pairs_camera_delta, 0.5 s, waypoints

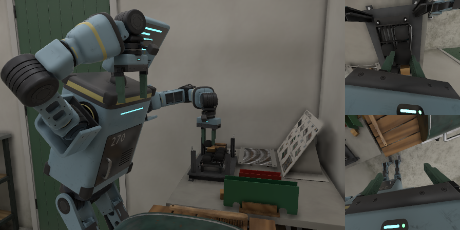R -117 -55 827, 2 98 18, -41 17 -90, 110. L 179 132 1378, 2 99 17, -82 -8 57, 40. Base. Camera 532, -2 -98 -18

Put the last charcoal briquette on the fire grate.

R: position x=+0 y=+0 z=+0 rotation rx=+0.0 ry=-0.1 rz=+0.2 | L: position x=+14 y=+19 z=+53 rotation rx=+0.1 ry=-17.1 rz=-2.9 grip=-3 | base forward=+0 left=+0 turn_left=+0.0
